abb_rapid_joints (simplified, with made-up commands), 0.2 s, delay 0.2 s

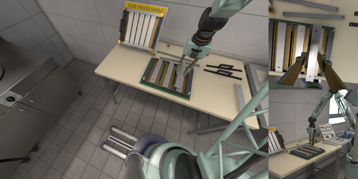R joints -9 26 123 -3 31 12, 626 90 97, 0 -3 -100, -1 -100 3, 39. Torso joints 41. Base. Camera 43 237 634, 47 20 -86, 39 -92 0
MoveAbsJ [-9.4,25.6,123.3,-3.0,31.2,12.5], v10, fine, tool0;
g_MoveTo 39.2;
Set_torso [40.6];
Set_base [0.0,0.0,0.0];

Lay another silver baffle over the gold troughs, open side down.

MoveAbsJ [-11.2,27.7,123.7,-0.6,28.5,12.1], v60, fine, tool0;
g_MoveTo 25.6;
Set_base [0.0,-0.1,0.0];
